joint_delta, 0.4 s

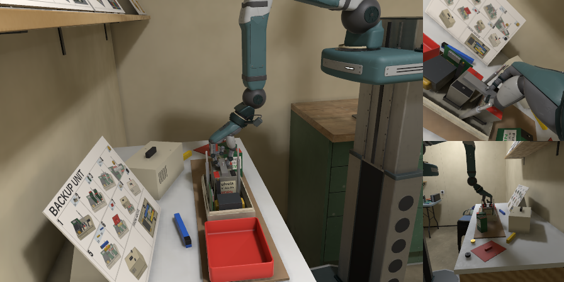R joints 1 62 118 -38 9, 532 12 130, 2 9 -100, 99 -14 1, 6, tips 16 31 124, 16 61 125, 7 44 70. Torso joints 952. Camera 785 1007 587, -20 -92 -35, -97 23 -5

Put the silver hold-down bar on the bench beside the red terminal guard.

R499491506503500494t501511497i502489497m500500496
